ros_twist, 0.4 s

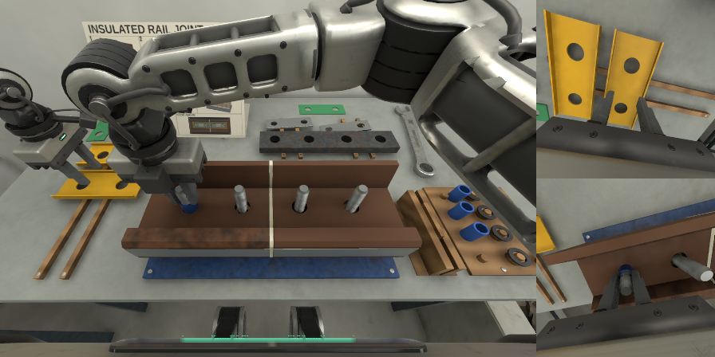R 309 149 132, 1 0 -100, 0 -100 0, 22. L 419 424 69, 0 1 -100, -100 0 0, 40. Base. Head 0 53. Camera 113 -1 443, 61 0 -80, 0 -100 0

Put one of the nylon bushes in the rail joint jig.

right_twist: {linear: {x: -0.001, y: -0.003, z: 0.119}, angular: {x: 0.00, y: 0.00, z: 0.00}}
right_gripper: {position: 0.022}
left_twist: {linear: {x: 0.000, y: 0.000, z: 0.000}, angular: {x: 0.00, y: 0.00, z: 0.00}}
left_gripper: {position: 0.040}
cmd_vel: {linear: {x: 0.000, y: 0.000}, angular: {z: 0.000}}
head: {pan: 0.00, tilt: 0.00}
